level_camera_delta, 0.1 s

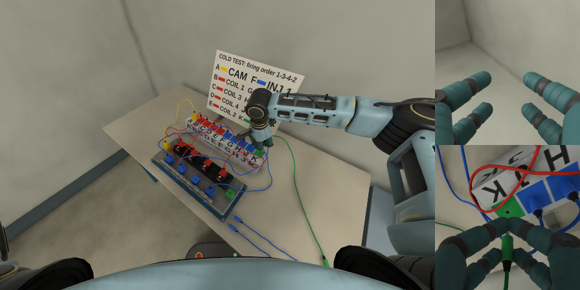R 176 469 370, 26 96 10, -37 0 93, 0, tips 19 -4 130, 19 6 130, -19 12 130, -19 -13 131. L -425 -52 354, 11 -75 65, 47 62 63, 30, tips 19 23 131, 19 -24 131, -19 -24 131, -19 23 131. Base. Head -2 52. Camera 1469, 0 79 61, 100 0 0

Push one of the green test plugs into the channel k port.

R500500500500500500500t500509495i500484491m500484492r500517492 L500500500500500500501t500501500i500500500m500500500r500500500 B500500500 E500500
